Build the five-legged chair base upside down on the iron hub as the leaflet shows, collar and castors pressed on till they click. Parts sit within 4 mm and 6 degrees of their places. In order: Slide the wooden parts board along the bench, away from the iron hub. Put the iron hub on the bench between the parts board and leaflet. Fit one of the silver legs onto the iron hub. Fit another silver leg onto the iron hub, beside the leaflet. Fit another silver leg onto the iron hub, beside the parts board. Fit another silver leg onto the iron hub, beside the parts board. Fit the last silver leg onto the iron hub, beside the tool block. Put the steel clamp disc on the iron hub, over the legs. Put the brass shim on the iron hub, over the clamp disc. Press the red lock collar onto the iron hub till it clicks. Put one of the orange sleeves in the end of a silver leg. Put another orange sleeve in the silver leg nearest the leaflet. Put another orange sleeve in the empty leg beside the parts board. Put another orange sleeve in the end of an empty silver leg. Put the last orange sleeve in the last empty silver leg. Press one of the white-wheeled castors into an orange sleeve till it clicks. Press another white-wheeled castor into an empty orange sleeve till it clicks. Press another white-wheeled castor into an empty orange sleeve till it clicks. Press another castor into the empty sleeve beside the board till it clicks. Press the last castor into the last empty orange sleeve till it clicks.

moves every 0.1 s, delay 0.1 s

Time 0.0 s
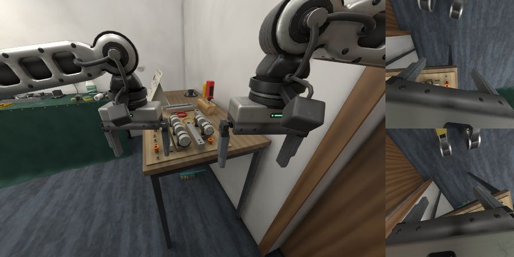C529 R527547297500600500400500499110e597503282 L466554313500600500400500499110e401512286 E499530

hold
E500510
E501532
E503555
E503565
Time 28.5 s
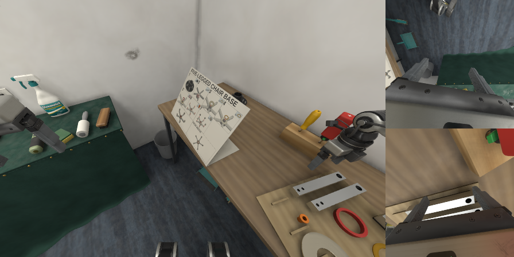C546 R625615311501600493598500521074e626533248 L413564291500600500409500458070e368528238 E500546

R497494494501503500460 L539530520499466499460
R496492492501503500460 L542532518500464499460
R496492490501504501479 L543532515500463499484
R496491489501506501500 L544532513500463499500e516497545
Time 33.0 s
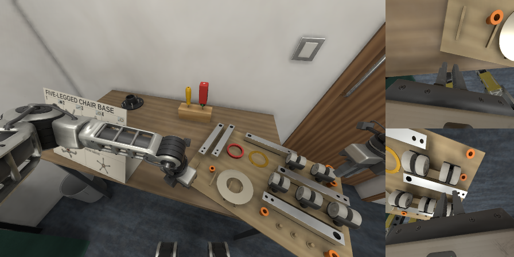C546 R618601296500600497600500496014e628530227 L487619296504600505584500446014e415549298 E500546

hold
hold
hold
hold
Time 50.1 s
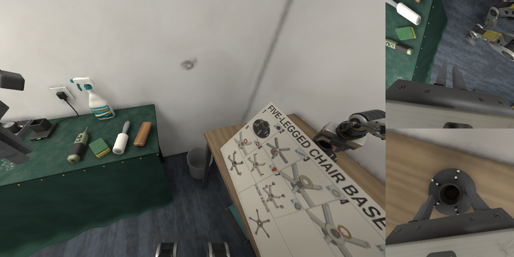C546 R649620339526593527570500429076e622540260 L408560287501600500546500411014e368529232 E500546

hold
hold
hold
R500500500
R500500501500500500460
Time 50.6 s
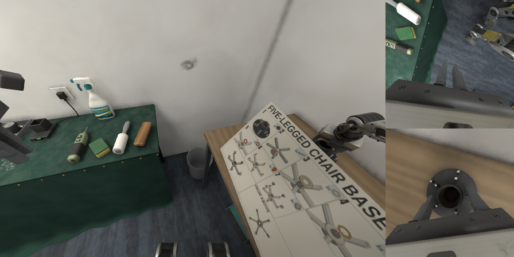C546 R649621340527593527570501429076e622540261 L408560287501600500546500411014e368529232 E500546

R500500500500500500460
R500500500500500500460
R500500500500500500490
R499499500500500500490
R498489499499499500490
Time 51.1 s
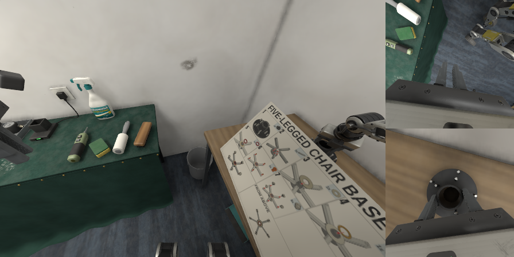C546 R649621340527593527570500429059e621540261 L408560287501600500546500411014e368529232 E500546

R495478497499497500500
R483467491501489500500
R470464484502481500500
R460467476501476500500
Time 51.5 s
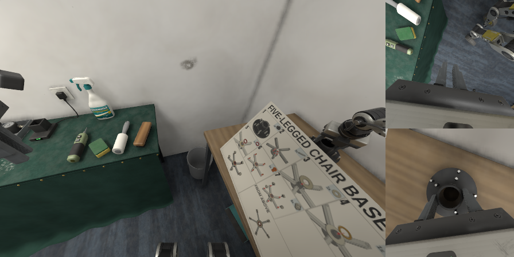C546 R642613335522593530581500441059e625536251 L407559287501600500546500411014e367529232 E500546

R456473474501473500500
R454479473501472500500
R454482473501472500500
R457483475501473500500
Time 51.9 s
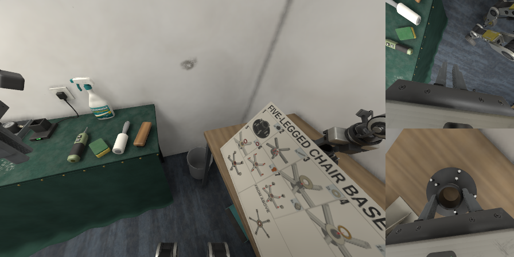C546 R623605323508593535598500478059e627531236 L408560287501600500546500411014e367529232 E500546

R462485478501476500500
R471488484501482500500
R481490489501488500500
R490492495
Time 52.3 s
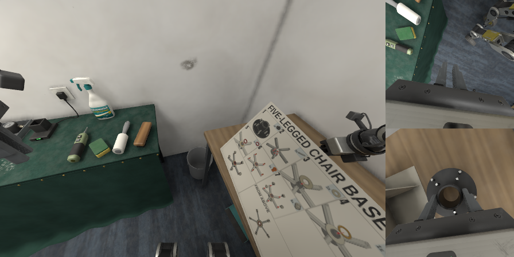C546 R611602316498593536600500506059e627529229 L408560287501600500546500411014e367529232 E500546

hold
hold
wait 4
R499495499
hold
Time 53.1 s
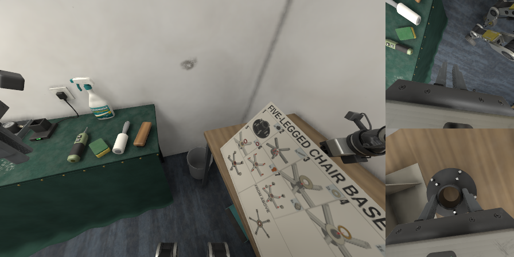C546 R610601315497593537600500507059e627528228 L408560287501600500546500411014e367529232 E500546

hold
R499495499501500500500
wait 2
R500495499 B497500496
B490500486
B481500471
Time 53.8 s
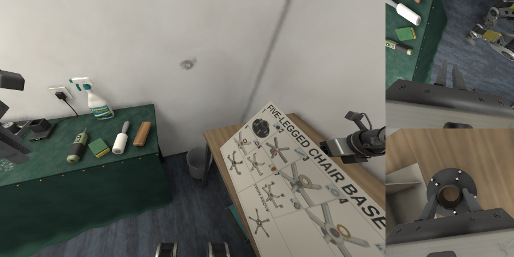C546 R610601315497593537600500507059e628528227 L408560287501600500546499411014e367529231 E500546

R501495496 L500499498 B472501456
B464502444
L500500499 B458503435
B455503430
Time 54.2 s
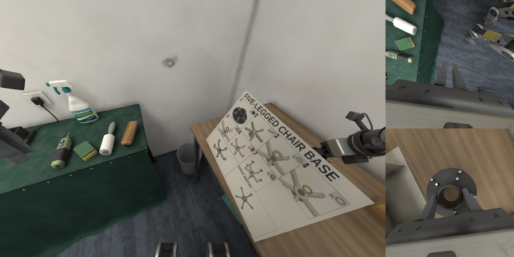C546 R610601315497593537600500507059e627528228 L408560287501600500546500411014e367529232 E500546

R500495498 B454503428
B456503430
B459503436
B465502445
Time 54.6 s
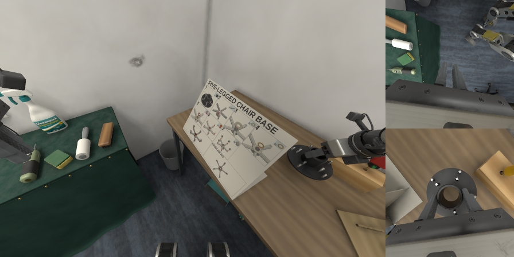C546 R610601315497593537600500507059e627528228 L408560287500600500546500411014e367529232 E500546

R498495501 B473501457
B482500471
R498496502 B492500487
R498495502 L498501500
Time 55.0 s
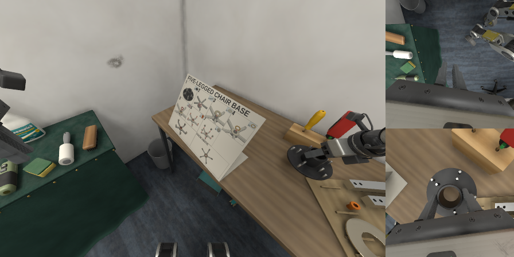C546 R610601315497593537600500507059e627528228 L408560287500600500546500411014e367529233 E500546

hold
hold
hold
hold
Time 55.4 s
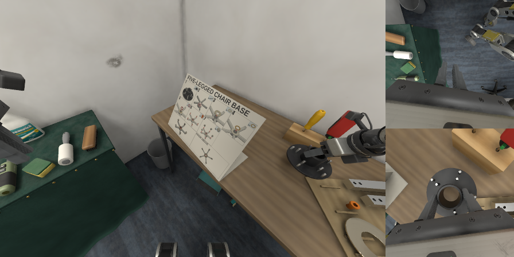C546 R610601315497593537600500507059e627528228 L408560287501600500546500411014e367529232 E500546

R499496499
L499500499
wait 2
R493501502
R486507506501499500500
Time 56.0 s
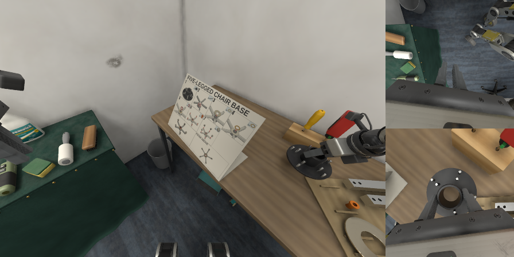C546 R610602315498593537600500507059e627529229 L408560287501600500546500411014e367529232 E500546

R476514511501497500500
R471518514500497500500
R469520514500497500500
R472517513501497500500
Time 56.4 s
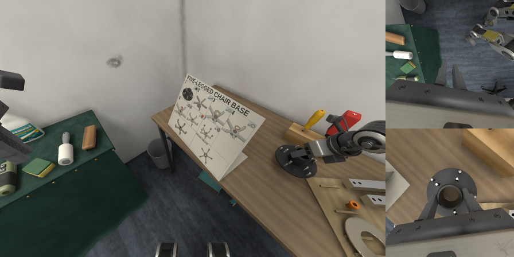C546 R599610321497593537600500510059e627533240 L408560287501600500546500411014e367529232 E500546

R479511510
R486506506
R493501502500499500500
hold
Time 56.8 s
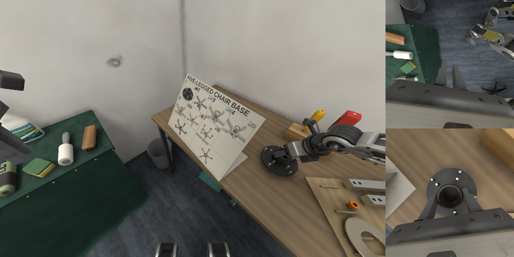C546 R591617325496593537599500512059e626536247 L408560287501600500546500411014e367529232 E500546

hold
R500494499501500500500
hold
hold
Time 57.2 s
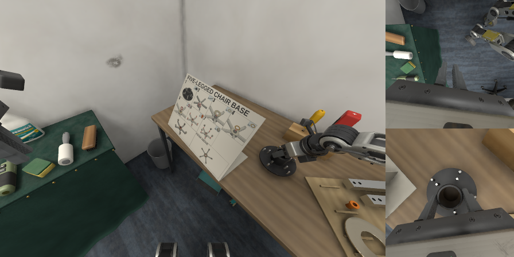C546 R591617325495593537599500513059e626536247 L408560287501600500546500411014e367529232 E500546

hold
R500500500
R500505500
R500506499
R500503499
